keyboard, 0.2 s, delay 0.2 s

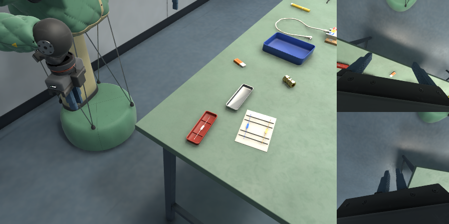R -271 540 572, 1 100 1, 27 -1 96, 18. L 51 482 1116, 0 100 0, 47 0 88, 110. Camera 751, -1 71 70, 100 1 0

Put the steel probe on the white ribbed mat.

R> a15 f5 q1 L> s1
